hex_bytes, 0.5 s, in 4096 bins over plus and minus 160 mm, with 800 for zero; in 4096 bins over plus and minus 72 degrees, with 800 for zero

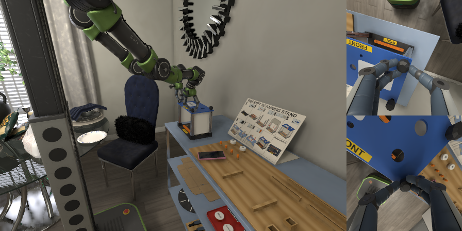R 124 352 1089, 17 98 -8, 90 -19 -39, 15, tips 0 -17 144, 12 12 145, -12 20 147. L 47 352 1326, 10 98 -16, -49 19 85, 15, tips 0 16 144, 12 -20 147, -12 -12 144. Base. Camera 582, -1 34 94, 100 2 0

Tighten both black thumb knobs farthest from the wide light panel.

7F78017FC800800800BD880073582C8008CE8208008A881E8077F97F4800800800C038008BE82B80075E81F80073981E800800800
